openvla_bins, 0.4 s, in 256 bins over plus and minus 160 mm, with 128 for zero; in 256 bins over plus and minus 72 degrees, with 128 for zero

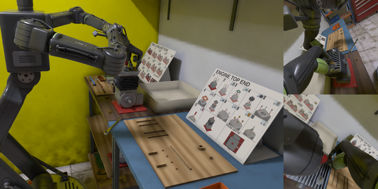R -38 -146 1296, 0 91 41, 93 -15 33, 1, tips 14 35 124, 16 58 125, 7 45 63, -10 42 56, -22 41 51. L -129 -164 1336, 2 98 19, -61 -14 78, 1, tips 15 -36 124, 16 -59 126, 7 -45 63, -10 -43 56, -22 -41 51. Base. Camera 559, 4 -94 -35

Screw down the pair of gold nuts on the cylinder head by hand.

128 127 128 129 105 119 18 125 117 131 127 140 131 128 128 128 129 127 128 128 128 128 127 128 128 130 106 120 18 128 140 131 126 114 132 128 128 128 128 128 128 128 128 128 128 128 128
